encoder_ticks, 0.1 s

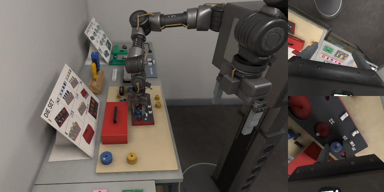R joints 83 35 -121 102 -57 -13 106, 461 -270 42, 0 0 -100, -75 66 0, 43. L joints 146 34 -121 136 -60 33 -171, 371 230 421, 0 0 -100, 0 100 0, 110. Torso joints 877. Base. Camera 713 523 755, -27 -76 -59, -95 32 2
2993,2441,675,3210,1401,1905,3260,43,3705,2431,672,3594,1370,2429,100,110,877,0,0,2048

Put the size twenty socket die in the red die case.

3005,2447,679,3226,1390,1909,3269,43,3705,2431,672,3595,1370,2429,100,110,877,0,0,2048
